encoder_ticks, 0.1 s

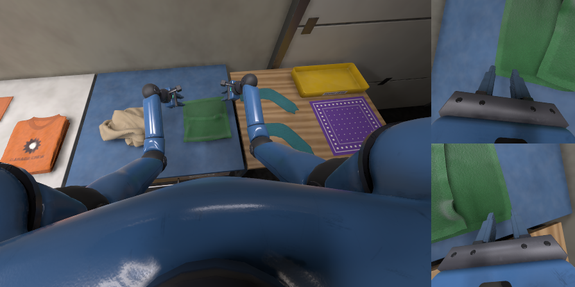R joints 0 26 77 27 -79 88, 679 -119 881, 39 44 -81, 91 -6 40, 34. L joints 2 24 81 27 -81 88, 666 135 882, 39 -44 -81, -91 -7 -41, 34. Torso joints 669. Base. Head -6 67. Camera 88 -6 1570, 38 -4 -92, -11 -99 0
2051,2348,2925,2353,1147,3052,34,2071,2323,2967,2358,1127,3047,34,669,0,0,2048,1979,2813

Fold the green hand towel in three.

2063,2368,2882,2391,1152,3115,34,2083,2340,2928,2398,1131,3112,34,669,0,0,2048,1979,2813
